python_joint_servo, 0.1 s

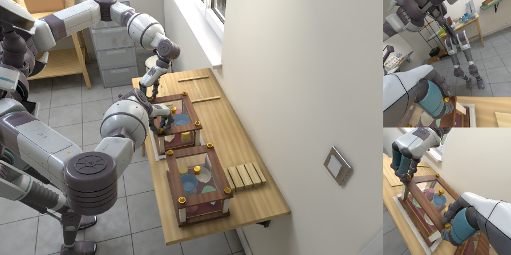R joints 124 57 -111 134 49 -58 68, 580 -116 166, -1 0 -100, 92 39 -1, 14, tips 22 40 153, 34 73 154, 9 77 154. L joints 118 43 -103 103 127 -81 -97, 578 115 167, 0 -2 -100, 86 51 -1, 14, tips 22 -39 153, 33 -72 154, 8 -76 154. Torso joints 461. Base. Camera 473 -1040 1067, 19 69 -70, 97 -25 1
right.servo_j([2.157, 0.988, -1.940, 2.340, 0.856, -1.015, 1.187])
right.gripper.move(0.014)
right.move_thumb(0.022, 0.040, 0.153)
right.move_index(0.034, 0.073, 0.154)
right.move_middle(0.009, 0.077, 0.154)
left.servo_j([2.056, 0.754, -1.793, 1.797, 2.225, -1.407, -1.698])
left.gripper.move(0.014)
left.move_thumb(0.022, -0.039, 0.153)
left.move_index(0.033, -0.072, 0.154)
left.move_middle(0.008, -0.076, 0.154)
torso.move(0.461)
base.move(0.000, 0.000, 0.000)

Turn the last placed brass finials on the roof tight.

right.servo_j([2.125, 0.896, -1.905, 2.368, 0.779, -1.338, 1.615])
right.gripper.move(0.000)
right.move_thumb(0.021, 0.053, 0.149)
right.move_index(0.033, 0.067, 0.152)
right.move_middle(0.009, 0.072, 0.152)
left.servo_j([2.081, 0.647, -1.823, 1.757, 2.186, -1.605, -1.985])
left.gripper.move(0.000)
left.move_thumb(0.020, -0.053, 0.149)
left.move_index(0.032, -0.069, 0.153)
left.move_middle(0.008, -0.069, 0.151)
base.move(0.000, 0.000, -0.001)
